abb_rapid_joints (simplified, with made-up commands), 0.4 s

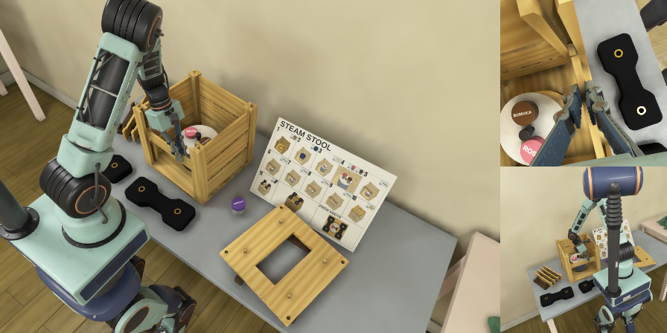R joints 5 35 32 122 -48 50 -22, 392 54 191, -5 -34 -94, -100 9 1, 8. Torso joints 405. Base. Camera -162 -535 1116, 55 32 -78, 56 -82 6
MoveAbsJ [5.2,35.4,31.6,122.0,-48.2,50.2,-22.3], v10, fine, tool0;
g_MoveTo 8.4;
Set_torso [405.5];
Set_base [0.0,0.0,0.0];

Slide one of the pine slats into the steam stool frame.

MoveAbsJ [-0.5,48.0,24.2,120.2,-60.3,42.2,-10.7], v300, fine, tool0;
g_MoveTo 0.0;
Set_base [-0.1,-0.1,0.0];
